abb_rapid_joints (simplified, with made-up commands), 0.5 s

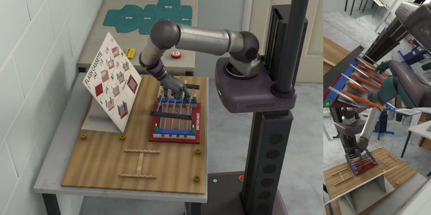R joints -19 68 -48 111 -136 -68 -42, 303 -119 132, 0 0 -100, -96 28 0, 63, tips 15 8 124, 24 86 125, 6 86 125, -10 43 56, -22 42 51. Torso joints 800. Base. Camera 482 1424 1345, -6 -77 -63, -100 9 -1
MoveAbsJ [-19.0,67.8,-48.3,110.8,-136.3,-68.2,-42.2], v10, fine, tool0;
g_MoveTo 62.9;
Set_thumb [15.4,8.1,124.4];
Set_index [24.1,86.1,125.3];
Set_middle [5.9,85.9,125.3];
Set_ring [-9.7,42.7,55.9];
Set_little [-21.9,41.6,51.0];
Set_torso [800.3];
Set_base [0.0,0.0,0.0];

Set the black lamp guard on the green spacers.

MoveAbsJ [-22.8,68.6,-45.8,111.6,-136.0,-64.9,-43.3], v60, fine, tool0;
g_MoveTo 48.3;
Set_thumb [16.4,27.4,122.5];
Set_index [22.6,76.2,124.5];
Set_middle [6.2,75.7,123.4];
Set_ring [-9.8,42.9,55.6];
Set_little [-21.4,41.2,51.4];
Set_base [0.0,0.1,0.0];
